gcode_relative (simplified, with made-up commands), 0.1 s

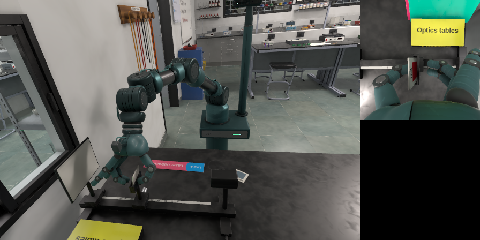R 836 -248 1026, 51 2 -86, 4 -100 0, 30, tips 0 -25 129, 35 101 131, 12 23 131, -12 23 130, -35 103 129. Camera 1201 -7 1437, -86 -19 -47, -17 98 -9

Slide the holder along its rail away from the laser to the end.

G91 G1 X0.4 Y-3.2 Z0.9 A0.0 B0.0 C0.0 S28.9
